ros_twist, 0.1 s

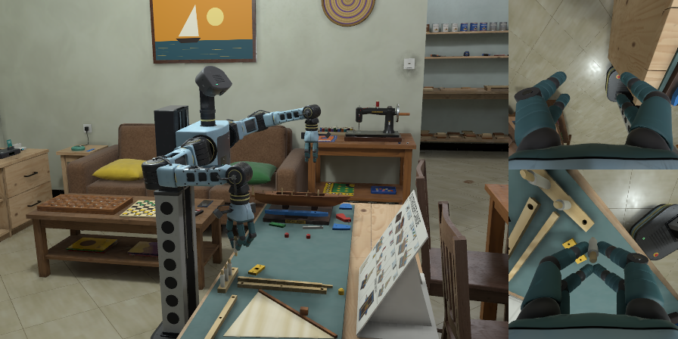R 323 -585 92, 0 -1 -100, -71 70 -1, 8, tips 19 -12 131, 19 12 131, -19 6 129, -19 -7 129. L 440 394 162, 0 0 -100, 1 -100 0, 74, tips 19 45 131, 19 -45 131, -19 -45 131, -19 45 131. Base. Camera 694 -2080 687, -21 95 -23, 98 21 -2

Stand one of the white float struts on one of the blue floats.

right_twist: {linear: {x: 0.021, y: 0.287, z: 0.016}, angular: {x: 0.05, y: -0.06, z: -0.08}}
right_gripper: {position: 0.000}
right_thumb: {thumb_x: 0.000, thumb_y: 0.000, thumb_z: 0.000}
right_index: {index_x: 0.000, index_y: 0.000, index_z: 0.000}
right_middle: {middle_x: 0.000, middle_y: 0.000, middle_z: 0.000}
right_ring: {ring_x: 0.000, ring_y: 0.000, ring_z: 0.000}
left_twist: {linear: {x: 0.000, y: 0.000, z: 0.000}, angular: {x: 0.00, y: 0.00, z: 0.00}}
left_gripper: {position: 0.074}
left_thumb: {thumb_x: 0.000, thumb_y: 0.000, thumb_z: 0.000}
left_index: {index_x: 0.000, index_y: 0.000, index_z: 0.000}
left_middle: {middle_x: 0.000, middle_y: 0.000, middle_z: 0.000}
left_ring: {ring_x: 0.000, ring_y: 0.000, ring_z: 0.000}
cmd_vel: {linear: {x: 0.000, y: 0.000}, angular: {z: 0.00}}
